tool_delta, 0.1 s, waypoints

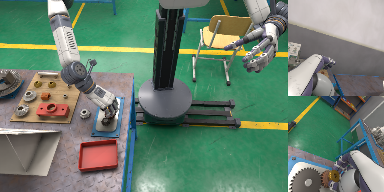R -153 707 495, 0 100 0, 94 0 -34, 24, tips 15 28 124, 21 68 125, 4 66 125, -12 62 121, -28 64 109. L 267 363 446, -87 44 -23, -6 36 93, 96, tips 15 12 123, 21 -106 124, 4 -106 125, -13 -107 122, -28 -104 102. Base. Camera 1547, 0 78 63, 100 0 0

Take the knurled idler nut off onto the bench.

R500500500500500442485t500520493i499489497m501492497r500501500l500500500 L500500499 B500500500
